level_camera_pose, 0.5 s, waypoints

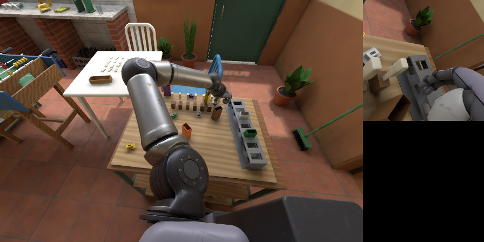R 205 506 509, 0 100 0, 90 0 44, 56, tips 12 5 105, 20 74 105, 6 74 105, -8 34 55. Base. Head -85 52. Camera 1419, 0 79 61, 100 0 0
R551627377500600500590500544056t500500500i500500500m500500500r500500500 B500500500 E500500

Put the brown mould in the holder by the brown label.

R550635378500600500589499546057m500501500
